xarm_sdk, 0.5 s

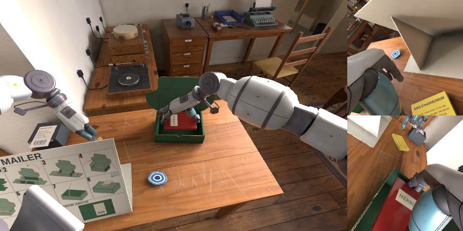R 611 237 873, 10 6 -99, -47 88 1, 119, tips 23 -27 145, 30 139 150, 6 138 151. L 335 525 894, 11 -3 -99, 7 100 -2, 62, tips 21 -2 154, 21 -113 155, 9 -55 93. Base. Head 29 48. Camera 185 38 1439, 58 32 -75, 48 -88 0
right.set_servo_cartesian([610.6, 237.5, 873.1, 179.4, 6.8, -151.9])
right.set_gripper_position(850)
right.move_thumb(23.1, -27.1, 144.6)
right.move_index(30.2, 138.5, 149.7)
right.move_middle(5.6, 138.2, 151.4)
left.set_servo_cartesian([335.0, 525.1, 893.8, -178.8, 6.2, 176.2])
left.set_gripper_position(441)
left.move_thumb(20.9, -1.8, 153.5)
left.move_index(21.0, -113.3, 155.1)
left.move_middle(8.5, -54.6, 92.9)
base.move(0.0, 0.0, 0.0)
head.move(28.6, 48.5)

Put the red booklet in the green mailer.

right.set_servo_cartesian([610.6, 237.7, 806.5, 179.4, 6.8, -151.9])
right.move_thumb(19.1, -20.1, 146.6)
right.move_index(30.0, 119.5, 155.6)
right.move_middle(6.6, 128.2, 153.4)
left.set_servo_cartesian([335.1, 525.0, 893.8, -178.8, 6.2, 176.2])
left.set_gripper_position(440)
left.move_thumb(21.0, -1.8, 153.5)
left.move_index(21.1, -112.8, 155.0)
left.move_middle(8.5, -54.5, 92.8)
base.move(0.0, -0.1, 0.0)
head.move(28.4, 48.4)
